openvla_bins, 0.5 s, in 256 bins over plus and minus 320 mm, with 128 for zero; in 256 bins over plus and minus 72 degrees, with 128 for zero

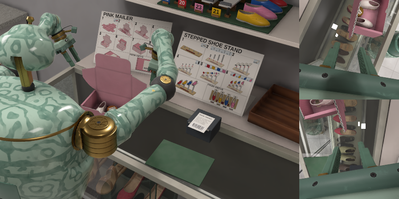R 20 -84 1606, -16 77 61, 36 -53 76, 39. L -353 -179 1716, 45 82 36, -35 53 -77, 40. Base. Camera 1105, 2 -80 -60

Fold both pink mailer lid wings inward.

112 133 139 128 127 127 62 144 140 130 128 130 129 65 128 128 128
